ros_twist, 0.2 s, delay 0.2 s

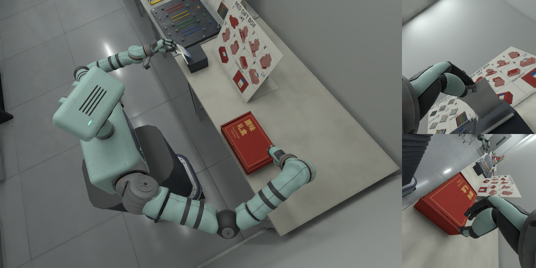R 560 -303 1003, 12 0 -99, 5 100 1, 26, tips 13 20 104, 18 59 105, 4 58 105. L 429 408 1023, 81 -27 -52, -53 3 -85, 0, tips 13 -36 104, 17 -44 104, 3 -44 105. Base. Camera 281 -440 1859, 7 39 -92, 90 -42 -11

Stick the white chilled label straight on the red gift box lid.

right_twist: {linear: {x: 0.000, y: 0.000, z: 0.000}, angular: {x: 0.00, y: 0.00, z: 0.00}}
right_gripper: {position: 0.026}
right_thumb: {thumb_x: 0.000, thumb_y: 0.000, thumb_z: 0.000}
right_index: {index_x: 0.000, index_y: 0.000, index_z: 0.000}
right_middle: {middle_x: 0.000, middle_y: 0.000, middle_z: 0.000}
left_twist: {linear: {x: 0.073, y: -0.229, z: 0.004}, angular: {x: 0.00, y: 0.00, z: 0.00}}
left_gripper: {position: 0.000}
left_thumb: {thumb_x: 0.000, thumb_y: 0.000, thumb_z: 0.000}
left_index: {index_x: 0.000, index_y: 0.000, index_z: 0.000}
left_middle: {middle_x: 0.000, middle_y: 0.000, middle_z: 0.000}
cmd_vel: {linear: {x: 0.000, y: 0.000}, angular: {z: 0.00}}
